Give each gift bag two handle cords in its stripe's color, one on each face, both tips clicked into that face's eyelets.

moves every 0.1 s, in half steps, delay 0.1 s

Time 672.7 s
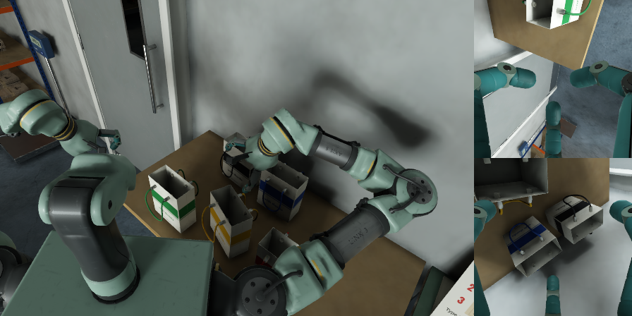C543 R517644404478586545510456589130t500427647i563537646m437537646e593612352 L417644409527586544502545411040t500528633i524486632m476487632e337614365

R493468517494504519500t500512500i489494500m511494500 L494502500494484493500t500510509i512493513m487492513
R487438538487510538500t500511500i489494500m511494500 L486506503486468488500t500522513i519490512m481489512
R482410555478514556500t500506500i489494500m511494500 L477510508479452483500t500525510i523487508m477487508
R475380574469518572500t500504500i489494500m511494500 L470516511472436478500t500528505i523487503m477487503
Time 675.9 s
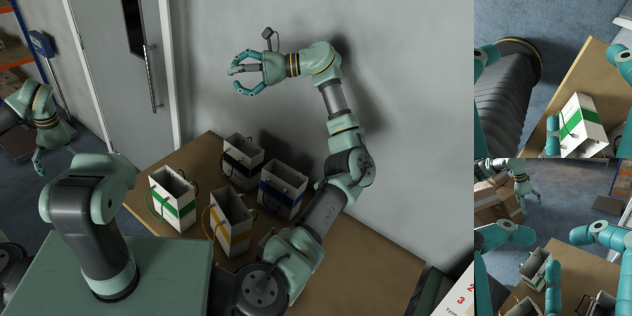C543 R502596441406529516529554579040t500472632i524514633m476514632e573619375 L375669424500600500477500597122t500569647i560465647m441466647e337628367

hold
hold
hold
L501498496 B500501495
B501503487
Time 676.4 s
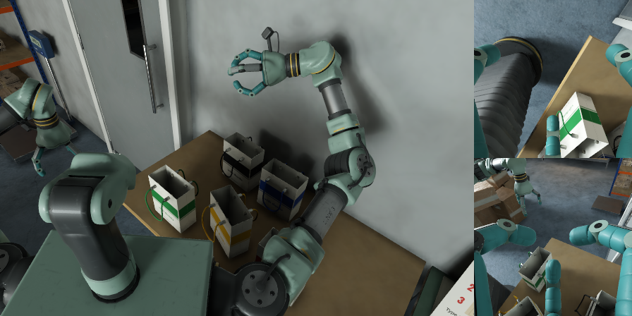C543 R502596441406529516529554579040t500472632i524514633m476514632e573619375 L375669424500600500477500597122t500569647i560465647m441466647e337628367

B501505476
B501507466
B502508456
B503510448
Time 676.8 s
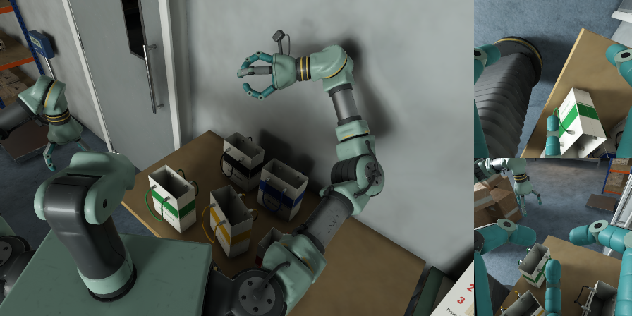C543 R510596438407529522535554577040t500472632i524514633m476514632e576619369 L383669430500600500485500599122t500569647i560465647m441466647e339628375

B503512440
B503514433
B504515426
B504516421
